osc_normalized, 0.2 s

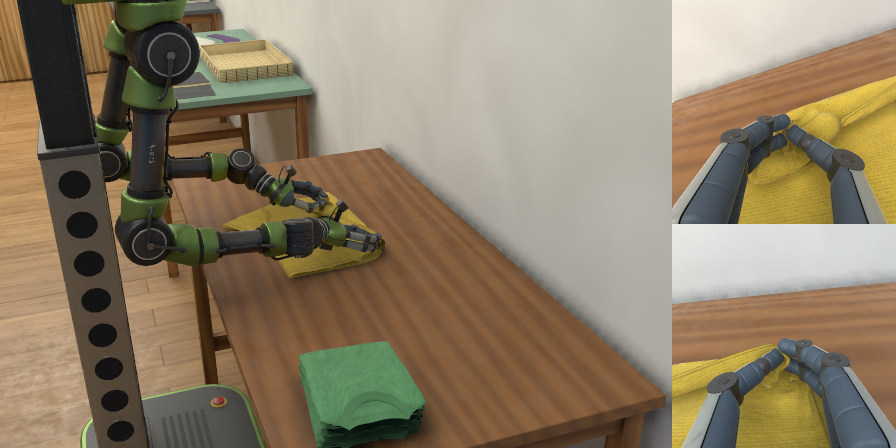R 541 -119 37, 94 -1 -34, -1 -100 0, 0, tips 0 -8 144, 12 3 146, -12 4 145. L 488 148 42, 94 0 -34, -13 -92 -36, 0, tips 0 10 144, 12 -2 147, -12 -2 145. Base. Camera -49 -1675 876, 27 86 -43, 95 -31 -3

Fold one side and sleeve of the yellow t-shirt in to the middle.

[0.004, 0.000, 0.004, 0.000, 0.000, 0.000, 1.00, 0.000, 0.000, 0.000, 0.000, 0.000, 0.000, 0.000, 0.000, 0.000, 0.015, 0.006, 0.034, 0.000, 0.000, 0.000, 1.00, 0.000, 0.000, 0.000, 0.000, 0.000, 0.000, 0.000, 0.000, 0.000, 0.000, 0.000, 0.000]
